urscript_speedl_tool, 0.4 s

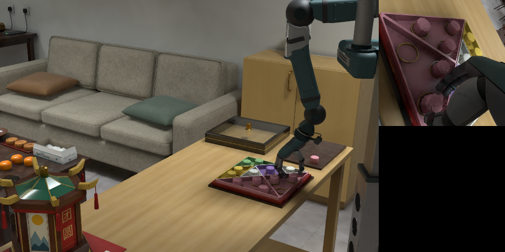R 384 789 1743, 24 97 3, -97 23 11, 40, tips 15 19 124, 21 73 125, 4 74 125. Base. Camera 834, 0 33 94, 100 -1 0

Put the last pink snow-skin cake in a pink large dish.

speedl(in_tool([0.007, -0.087, -0.012, 0.00, 0.00, 0.00]), a=5)
rq_move(152)
set_thumb([0.000, 0.000, 0.000])
set_index([0.000, 0.000, 0.000])
set_middle([0.000, 0.000, 0.000])
set_base([0.000, 0.000, 0.000])
